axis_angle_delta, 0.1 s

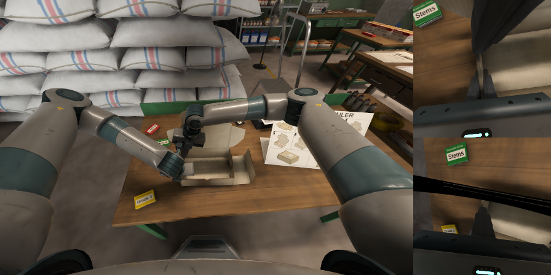R 515 115 95, -1 29 -96, 3 -96 -29, 0. L 461 119 19, 35 1 -94, 3 -100 0, 9. Base. Head 0 49. Camera 129 1 673, 66 0 -75, 0 -100 0

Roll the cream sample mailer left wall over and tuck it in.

right position: 0.1 -0.8 -2.6; rotation: -0.99 0.09 -0.11 2.2; gripper: 0.0
left position: 0.0 -0.1 0.2; rotation: -0.06 1.00 0.00 0.6; gripper: 0.8
base: 0.0 0.0 0.0
head: -0.2 -0.1
